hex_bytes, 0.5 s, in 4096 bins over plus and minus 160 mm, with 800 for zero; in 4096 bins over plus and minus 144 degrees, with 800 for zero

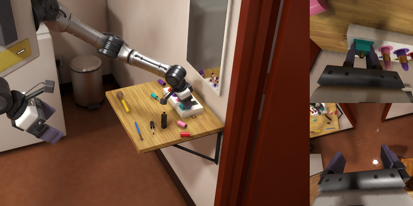R -270 697 866, 62 74 28, 37 4 -93, 94. L 153 1124 1559, 32 94 13, -39 0 92, 30. Base. Camera 2016, 0 58 81, 100 -1 0

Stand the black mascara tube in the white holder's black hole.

8008008008008008000007FE805761800800800857800800800
